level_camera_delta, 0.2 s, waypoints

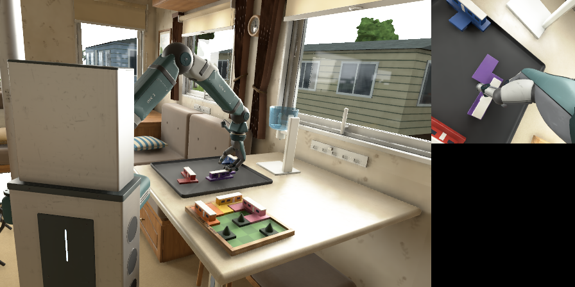R 72 397 1141, -56 80 -22, 74 60 29, 0, tips 69 36 113, 21 41 116, 5 43 114. Base. Camera 449, 2 25 97, 100 -7 0

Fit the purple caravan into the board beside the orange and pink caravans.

R499506500501500500500t500500500 B501500500
